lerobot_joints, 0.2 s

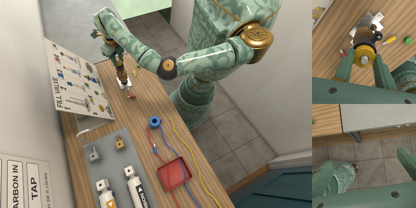R joints -25 75 72 142 -125 128 -22, 303 -378 294, 43 10 -90, 30 -95 4, 110. L joints 85 3 -62 63 118 -137 -122, 560 28 180, 1 0 -100, -73 -69 -1, 33. Torso joints 342. Base. Camera 497 585 725, -11 -46 -88, -97 22 1
{"right_j1.pos": -25.1, "right_j2.pos": 74.5, "right_j3.pos": 72.5, "right_j4.pos": 142.2, "right_j5.pos": -124.6, "right_j6.pos": 127.5, "right_j7.pos": -22.0, "right_grip.pos": 100, "left_j1.pos": 84.9, "left_j2.pos": 3.3, "left_j3.pos": -62.4, "left_j4.pos": 62.9, "left_j5.pos": 117.5, "left_j6.pos": -136.7, "left_j7.pos": -122.3, "left_grip.pos": 30, "t1.pos": 342.4, "forward.pos": 0.0, "left.pos": 0.0, "turn_left.pos": 0.0}

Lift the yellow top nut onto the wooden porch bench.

{"right_j1.pos": -25.2, "right_j2.pos": 74.8, "right_j3.pos": 72.1, "right_j4.pos": 142.0, "right_j5.pos": -124.6, "right_j6.pos": 127.2, "right_j7.pos": -21.8, "right_grip.pos": 100, "left_j1.pos": 87.6, "left_j2.pos": 4.0, "left_j3.pos": -67.1, "left_j4.pos": 61.4, "left_j5.pos": 118.9, "left_j6.pos": -131.6, "left_j7.pos": -98.1, "left_grip.pos": 0, "t1.pos": 342.3, "forward.pos": -0.2, "left.pos": 0.1, "turn_left.pos": 0.0}
